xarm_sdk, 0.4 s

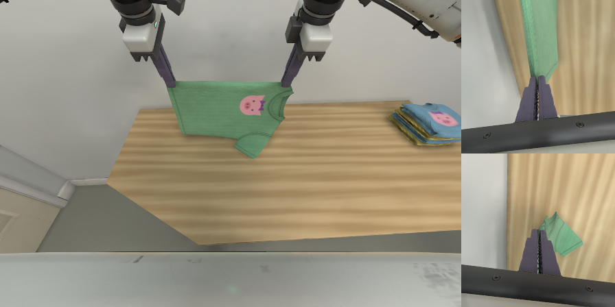R 588 -167 1019, 28 1 -96, -96 -1 -28, 3. L 587 179 1019, 28 0 -96, -96 0 -28, 4. Base. Head 0 54. Camera 143 0 1264, 59 0 -81, 0 -100 0
right.set_servo_cartesian([588.3, -167.4, 1019.0, -163.7, 0.2, -89.6])
right.set_gripper_position(21)
left.set_servo_cartesian([586.6, 178.7, 1019.4, -163.6, 0.1, -89.7])
left.set_gripper_position(23)
base.move(0.0, 0.0, 0.0)
head.move(0.0, 54.1)

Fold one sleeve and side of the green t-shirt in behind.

right.set_servo_cartesian([606.0, -172.6, 1072.4, -158.9, -0.1, -89.6])
right.set_gripper_position(0)
left.set_servo_cartesian([604.0, 172.5, 1072.4, -158.7, 0.0, -89.8])
left.set_gripper_position(15)
head.move(0.1, 54.0)
